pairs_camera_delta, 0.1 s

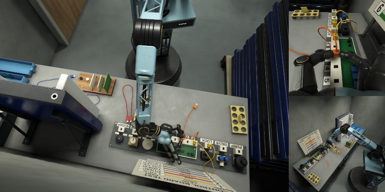R 222 265 1036, 83 39 40, -26 90 -35, 13, tips 0 -21 157, 30 126 155, 0 15 159, -30 123 159. Base. Camera 1140, -3 -37 -93

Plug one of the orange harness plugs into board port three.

position x=+0 y=+0 z=-1 rotation rx=+0.0 ry=+0.1 rz=+0.0 grip=-13 thumb thumb_x=+0 thumb_y=+18 thumb_z=-10 index index_x=+0 index_y=+0 index_z=+0 middle middle_x=+0 middle_y=-28 middle_z=-18 ring ring_x=+0 ring_y=+5 ring_z=-5
